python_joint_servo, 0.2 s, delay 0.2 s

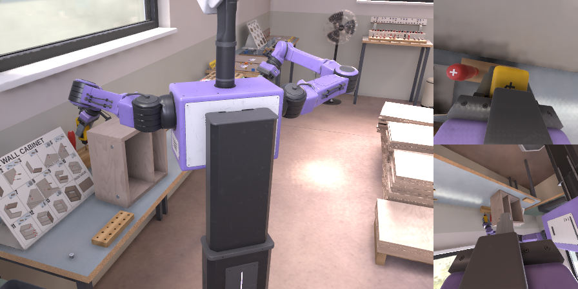R joints 113 76 77 101 106 103 -105, 454 -268 1177, -10 67 -73, -99 -16 -1, 0. L joints 98 46 57 63 55 69 -118, 669 487 964, 31 42 -85, 81 -59 1, 46. Torso joints 828. Base. Camera -1077 370 1663, 87 -26 -42, -29 -96 1
right.servo_j([1.977, 1.326, 1.349, 1.760, 1.851, 1.804, -1.839])
right.gripper.move(0.000)
left.servo_j([1.703, 0.807, 1.003, 1.102, 0.965, 1.210, -2.061])
left.gripper.move(0.046)
torso.move(0.828)
base.move(0.000, 0.000, 0.000)

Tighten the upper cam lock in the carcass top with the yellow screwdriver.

right.servo_j([1.976, 1.325, 1.349, 1.760, 1.852, 1.803, -1.838])
left.servo_j([1.684, 0.799, 1.008, 1.086, 0.978, 1.197, -2.063])
left.gripper.move(0.062)
